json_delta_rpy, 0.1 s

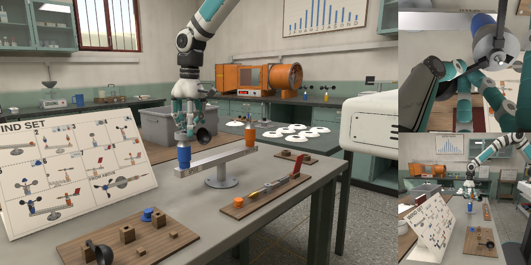R 644 158 217, 7 6 -100, 75 66 9, 6, tips 0 -10 146, 100 -32 140, 6 10 148, -7 9 149, -100 -32 140. Base. Camera -9 616 380, 77 -60 -22, -62 -79 -3

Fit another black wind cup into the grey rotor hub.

{"arm": {"thumb": {"thumb_x": 0.0, "thumb_y": -1.2, "thumb_z": -0.1}, "ring": {"ring_x": -0.9, "ring_y": 1.9, "ring_z": 0.6}}}
